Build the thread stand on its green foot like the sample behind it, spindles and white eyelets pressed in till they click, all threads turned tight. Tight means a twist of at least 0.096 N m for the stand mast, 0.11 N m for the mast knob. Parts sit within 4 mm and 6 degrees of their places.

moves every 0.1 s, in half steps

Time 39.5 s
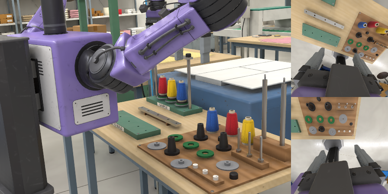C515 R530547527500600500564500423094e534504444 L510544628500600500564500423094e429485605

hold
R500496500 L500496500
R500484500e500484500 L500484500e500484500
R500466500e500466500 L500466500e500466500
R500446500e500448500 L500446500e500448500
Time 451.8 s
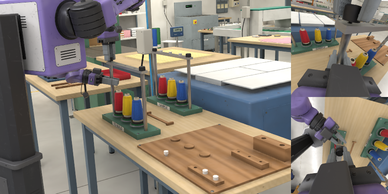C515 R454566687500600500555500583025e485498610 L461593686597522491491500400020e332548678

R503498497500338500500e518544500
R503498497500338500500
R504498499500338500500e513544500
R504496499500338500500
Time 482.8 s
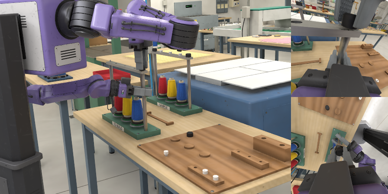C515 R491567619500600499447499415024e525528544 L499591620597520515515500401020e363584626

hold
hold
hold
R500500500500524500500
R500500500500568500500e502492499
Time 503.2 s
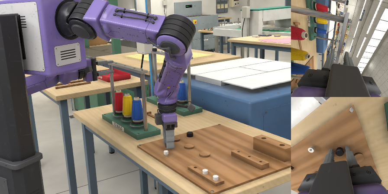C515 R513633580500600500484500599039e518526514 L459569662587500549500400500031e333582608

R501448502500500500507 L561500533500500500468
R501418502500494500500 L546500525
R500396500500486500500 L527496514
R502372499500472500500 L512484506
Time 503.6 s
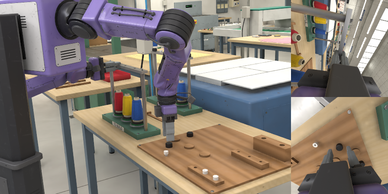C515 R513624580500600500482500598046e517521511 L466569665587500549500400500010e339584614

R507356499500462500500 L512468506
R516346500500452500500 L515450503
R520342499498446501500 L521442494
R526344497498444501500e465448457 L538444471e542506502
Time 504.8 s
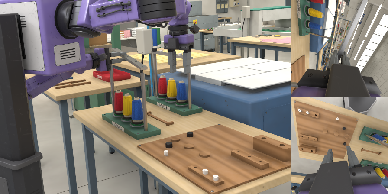C515 R526563579500600500417500556046e507505496 L473559660586501551495400509016e350585609

R557442485501460502500 L512496467456508474500
R540466486500474500500 L510494468456506474500
R524482488500484500500 L510494468456506474500
R512494490 L510494468456506474500
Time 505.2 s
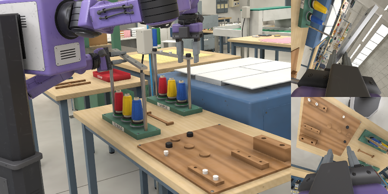C515 R533556578500600500409500541046e508506498 L473560660586501551486404526023e351584605

L512490470456506471500e508492465
L510490471454506473500e509492467
L509490472453506471500e509492467
L502496490457504476500e505494475
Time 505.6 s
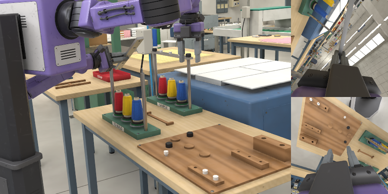C515 R534556577500600500408500540046e508506498 L475559655587500549475414545010e352583600

R498500504 L495500504460502476500e504494476
L495500509461500478500
R498498507 L495498504462500479500
L499498498464500481500e506496485
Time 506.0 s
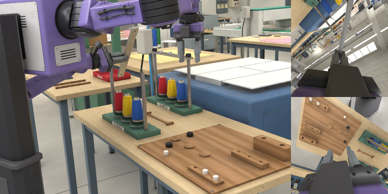C515 R534556578500600500408500540046e508506498 L475559657588500548466429561009e353582597

R502500496 L501498494465500479500e502498493
L500498497465500479500
R499500498 L500498500465500479500e502498496
L498498501465500479500e502498499
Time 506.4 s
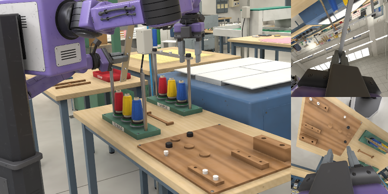C515 R534556578500600500408500540046e508506498 L475559656588500548460445573009e353582595

L500498500464500481500
L500498500464500481500e502500499
L500498500464500481500e502500499
L500498500465500479500e500502503
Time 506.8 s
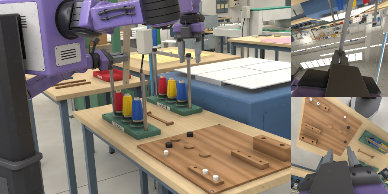C515 R534556577500600500408500540046e508506498 L475559656588500548455464582009e354582595

R498498501 L498498501465500479500e498502504
L500500500465500479500
L499500498465500482500e500500500
L499500498465500482500e500500503
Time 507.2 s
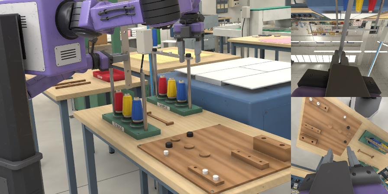C515 R534556577500600500408500540046e508506498 L475559656588500548452484586009e354582595

L500498500464502481500
L502498499462506482500
L502498499458510483500
L503500497456514484500
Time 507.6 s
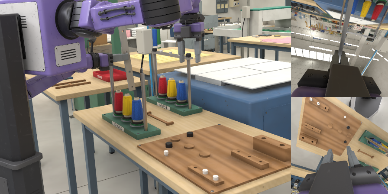C515 R534556577500600500408500540046e508506498 L475559656589501546454505588009e353582597

L503500497455516485500
L503500497455516485500
L503500497456516487500
L503500497454516488500
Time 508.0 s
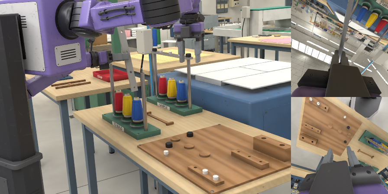C515 R534556577500600500408500540046e508506498 L476559656592504539462530588009e352584603

L503500495454516488500
L502498496454516488500
L502498496454516488500
L503498497454516488500
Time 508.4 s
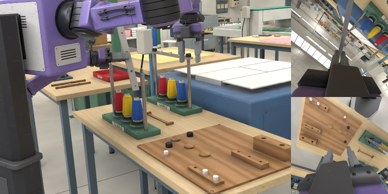C515 R534556577500600500408500540046e508506498 L476559655595507529471552581009e351585608

L503498497453516489500e492504548
L503498497453516489500e489502556
L502498496453516489500e485502564
L502498496453516489500e485500564
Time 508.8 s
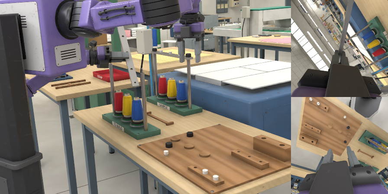C515 R534556577500600500408500540046e508506498 L477559654598507520481571567009e350585616

L502498496454514491500e485498561
L502498499467510494500
hold
hold
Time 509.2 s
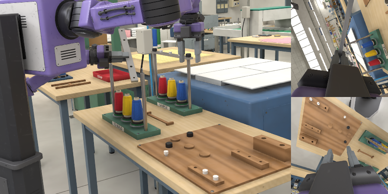C515 R534556577500600500408500540046e508506498 L477559654599507512488584553009e348585623

hold
hold
hold
L500498497486504499500
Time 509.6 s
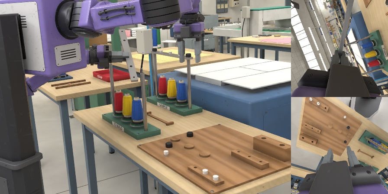C515 R534556577500600500408500540046e508506498 L477559654599507512488585552009e348585624

L500498497472510494500e494496531
L502496496461514493500
L502496499455516493500e488492551
L502496499454516494500
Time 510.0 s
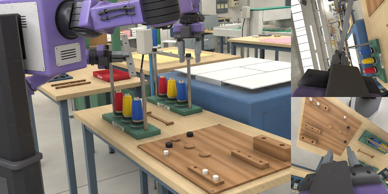C515 R534556577500600500408500540046e508506498 L478559654600505504494593535009e347584628

L500498497454516494500e491490549
L502496496454516494500e489490550
L502496496454516494500e487486557
L500496497458514496500e489484556
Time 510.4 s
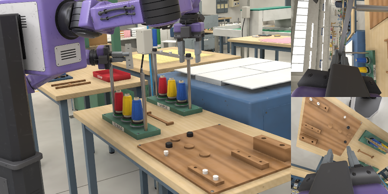C515 R534556577500600500408500540046e508506498 L478558653600502495499599512009e346583635

L500496500466512497500
hold
hold
hold
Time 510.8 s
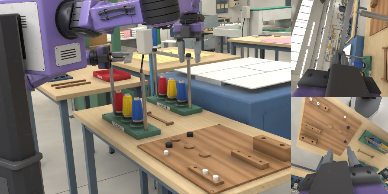C515 R534556577500600500408500540046e508506498 L478558653600500491500600500009e344581640

hold
hold
R485488523500498500500
R472474548500496500500
R453460582500492500500
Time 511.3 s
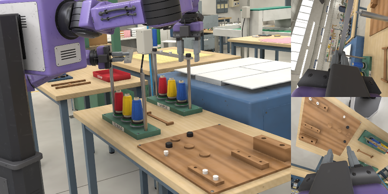C515 R533555579500600500408500539046e509507499 L478558653600500491500600500009e344581641

R439452606500490500500
R429448622500488500500
R424450629500488500500
R420454630502488499500
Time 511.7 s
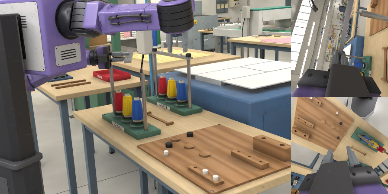C515 R523548596499600500406500534046e519513514 L478558653600500491500600500009e344581641

R417458632502488499500e551510652
R414462632502486499500
R412466633500486500500 L499498498
R410472633500486500500
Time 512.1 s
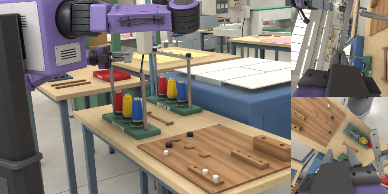C515 R511542615500600500404500528046e526514537 L478558653600500491500600500009e344581641

R408478631500486500500
R408486631502484499500e487492655
R408492631503484500500e474498652 Le499500506
R406500631503482500500e463504648
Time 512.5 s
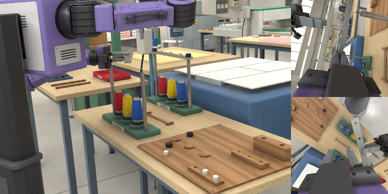C515 R498539634500600499402500520046e525511560 L478558653600500491500600500009e344581640

R406506631501482502500e452508644
R406518628501478502500e442516638
R409530623501476502500e434528628
R424544600501476502500
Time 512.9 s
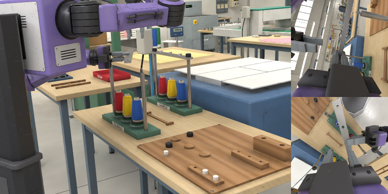C515 R484540653500600499401500510046e518512582 L478558653600500491500600500009e344581641

R446550573503476500500
R467542542
R485528520503490500500
hold
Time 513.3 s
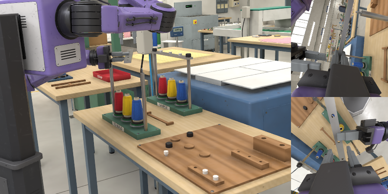C515 R477547663500600499400500500046e511518591 L478558653600500491500600500009e344581641

hold
hold
hold
hold
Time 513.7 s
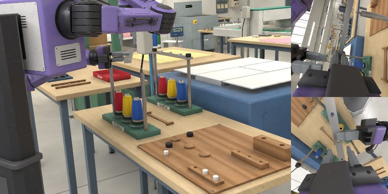C515 R477547663500600500400500500046e511518591 L478558653600500491500600500009e344581641

hold
R502518499
R502536499
R502556499
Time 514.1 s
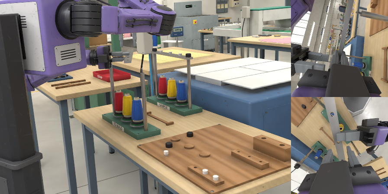C515 R477550663500600500400500500046e511520590 L478558653600500491500600500009e344581641

R502564499e497552493
R502560499e493552495
R502550499
R499532498
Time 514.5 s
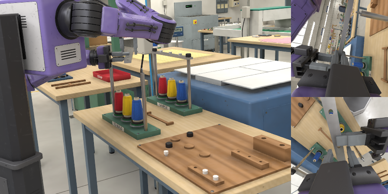C515 R478559663500600500400500500046e511527589 L478558653600500491500600500009e344581641

R499518498
hold
R500502500500500500460
R500500500500500500460
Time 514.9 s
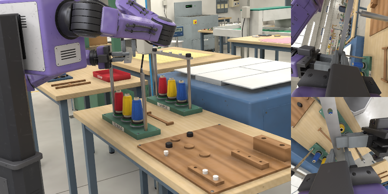C515 R477560663500600500400500499028e511529589 L478558653600500491500600500009e344581641

R500500500500500500469
hold
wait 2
L500500500500500500520
hold
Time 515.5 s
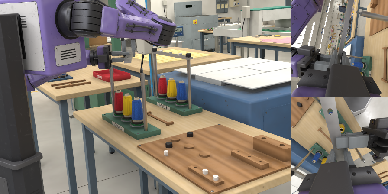C515 R478561663500600500400500499028e510529589 L478558653600500491500600500029e344581641

L500500500
hold
L486500499e483494511
L461500503e450480530
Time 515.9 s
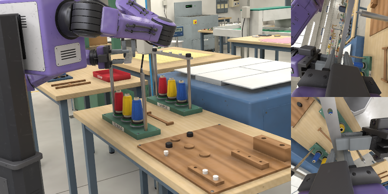C515 R478561663500600500400500499028e510529589 L477558653600500491500600500029e344581641

L437502505501500502500e419460553
L418500507503502503500e399440572
L406502515506506508500e387412589
L398500524510508515500e381378610
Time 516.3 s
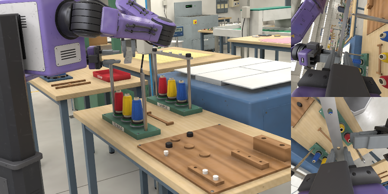C515 R477561663500600500400500499028e510529589 L466558654599502490498600502029e331574650

L397500535514512520500e385338625
L400502545515512521500e396320613
L404500560514512520500e410334576
L401500581514512520500e417360534
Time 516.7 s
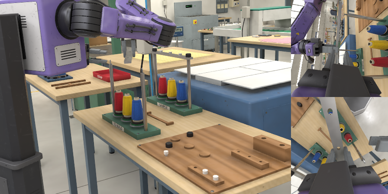C515 R478561663500600500400500499028e510529589 L451559661598514484488599509029e315551666

L396496595515514521500e424372511
L395490609515516521500e435370506
L397486617515518519500e451374506
L403482628513516516500e465388505
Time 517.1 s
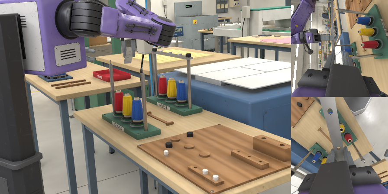C515 R477561663500600500400500499028e510529589 L436559676594527479477596518029e304532668

L408480631511516514500e480414504
L421480621509514511500e491442505
L436482601508512509500
L457488568
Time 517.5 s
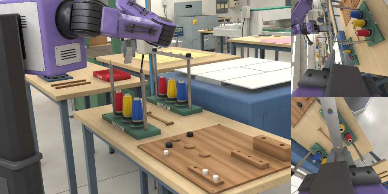C515 R477561663500600500400500500028e510529589 L424556693591533474473593524029e302521668

hold
L490498516
hold
hold
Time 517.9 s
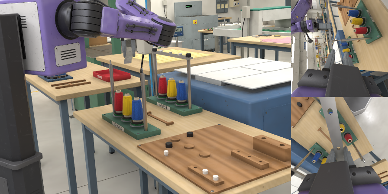C515 R478561663500600500400500500028e510529589 L422556697590534473472593525029e302520669

hold
R499498498500510500500 L495498507505502503511
R499498496500520500500 L486496514510502510500
R499498493500536500500 L476494525520504518500
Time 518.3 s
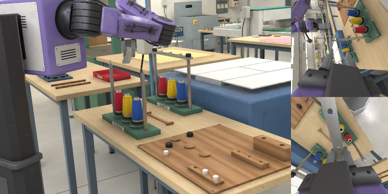C515 R477561663500600500400500505028e511529589 L421556698589537473470591528040e302520669

R500498490500546500500 L468494531525506524500
R498498488500552500500 L464494532527508527500
R498498488500554500500e509484492 L461494532528510528500
R497498490498554501500 L459492528528512528500e500482503
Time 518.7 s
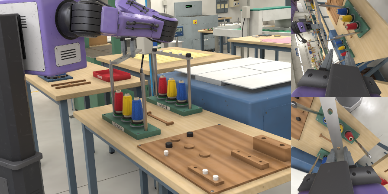C515 R477561661500600500405500530028e512526588 L416555702582552475460582541040e302518669

R497498490498554501500 L456492525528514528500e500482503
R498498488498556501500 L457492520528514531500e498484501
R498500488500556500500 L456492515528514531500e498488501
R498498488500556500500 L456492513528516531500e498490501
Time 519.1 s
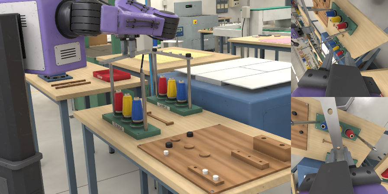C515 R477561660500600500417500556028e514523586 L410554705571567478452569555040e302515669

R497498490500554500500 L455492508528516531500
R497498490500554500500 L454490504527518533500
R498498488500554500500 L453490499527518533500
R498498488500556500500e510480490 L451490494525520534500
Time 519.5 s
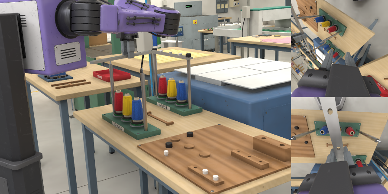C515 R477561658500600500436500577028e515520585 L403552706558580483448552568040e302514669

R498498488500556500500e508484491 L451490491525520534500
R498498488500556500500e506488492 L451488484523522535500
R500498490500556500500 L450488479522522536500
R497498490498554501500 L450488474522522536500
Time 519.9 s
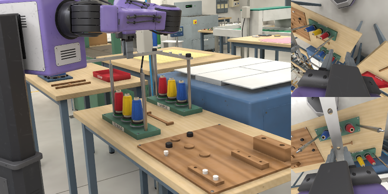C515 R476561657500600500461500592028e516518584 L396551704541590488448534578040e302513668

R497498490500554500500 L448488468520524538500
R497498490498554501500 L448486462520524538500
R498498488500556500500e505482493 L446486456519526539500
R500498490500556500500 L446486449517526540500
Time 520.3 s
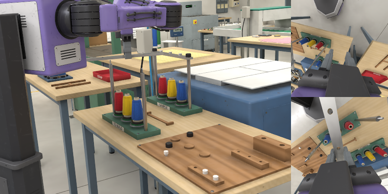C515 R476561655500600500489500599028e517515583 L388549698522597494454516587040e301512668

R498498488500556500500 L447486445517526540500
R498498488500556500500 L454488447513522535500
R497498490500554500500 L463490455511518530500
R497498490500554500500e505486491 L475494469505512519500
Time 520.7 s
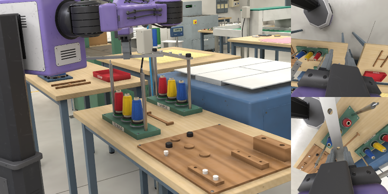C515 R476561654500600500517500598028e518512581 L381547691504600500462502593040e301512668

R497498490500554500500
R498498488500556500500
R500498490500556500500
R500496490501556502500
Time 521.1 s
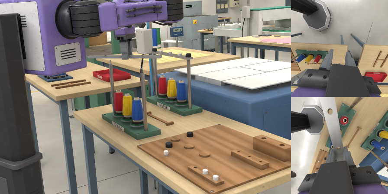C515 R476561652501600500545500589028e518510580 L380547690500600500464500593040e301511668

R498498488501556502500e502484493
R497498490501554502500e502486493
R497498490500554500500e502486493
R497498490500554500500e501480494
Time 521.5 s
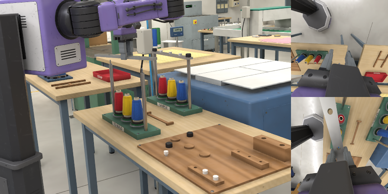C515 R475561651500600500568499573028e519507579 L380547690500600500464500593040e301512668

R497498490500554500500e501480494
R498498488500552500500e501484494
R500500490500546500500
R499514493501532502500
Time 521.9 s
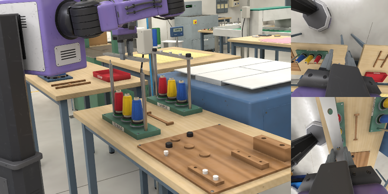C515 R475561649501600500585499553028e519504578 L380547690500600500464501593040e301512668

R499526496
R499528498
hold
R500508500
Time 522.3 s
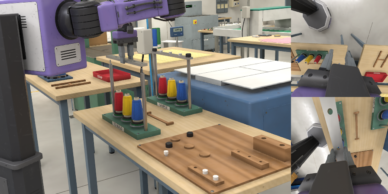C515 R475565649500600501587500549028e519506578 L380547690500600500464501593040e301512668

hold
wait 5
R500496500
hold
hold
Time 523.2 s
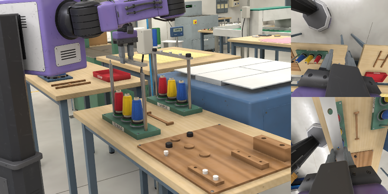C515 R475565649500600501587500549028e519506578 L380547690500600500464501593040e301512668

hold
hold
Re497484503
R499498498e491452502
Re484422503
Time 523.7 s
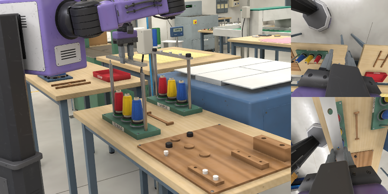C515 R475565649500600501587500549028e519504578 L380547690500600500464500593040e301512668

R499498498500500500500e476402502
Re467396504
Re458394506
Re451394506
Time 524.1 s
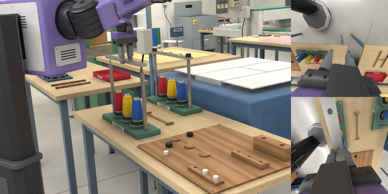C515 R475565649500600500587500549028e515490578 L380547690500600500464500593040e301512668

R502496499500500500500e442396508
Re442410508
R503496500
hold
